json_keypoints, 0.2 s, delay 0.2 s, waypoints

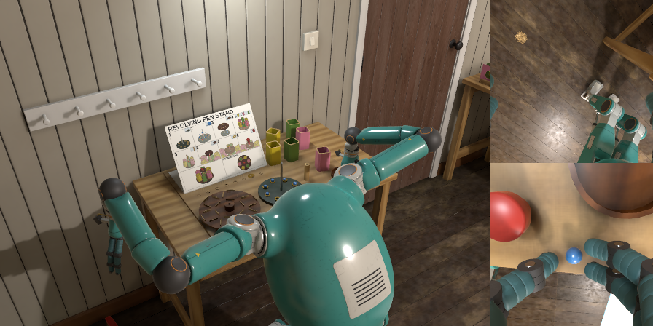R 299 -445 815, 0 1 -100, 6 -100 -1, 22, tips 0 -20 145, 12 19 147, -12 19 146. L 262 548 1009, 0 0 -100, 61 -79 0, 126, tips 0 75 145, 12 -74 147, -12 -74 147. Base. Camera -811 807 1998, 70 -46 -55, -57 -82 -3
{"right": {"points": [298.8, -446.2, 934.5, 297.6, -423.7, 814.8, 300.0, -465.6, 814.3], "thumb": [0.0, -20.0, 145.2], "index": [11.5, 19.2, 146.6], "middle": [-11.5, 19.0, 146.3]}, "left": {"points": [261.2, 548.1, 1129.0, 306.2, 490.1, 1009.2, 217.2, 606.0, 1008.8], "thumb": [0.0, 75.1, 145.4], "index": [11.5, -74.0, 146.6], "middle": [-11.5, -74.0, 146.6]}, "base": [0.0, 0.0, 0.000]}

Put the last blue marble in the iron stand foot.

{"right": {"points": [298.1, -445.7, 926.4, 298.0, -430.5, 806.5, 299.6, -459.1, 806.3], "thumb": [0.0, -12.9, 145.2], "index": [11.5, 11.1, 146.5], "middle": [-11.5, 12.5, 146.2]}, "left": {"points": [261.6, 548.4, 1128.9, 306.6, 490.4, 1009.1, 217.6, 606.3, 1008.6]}, "base": [0.1, -0.1, 0.000]}
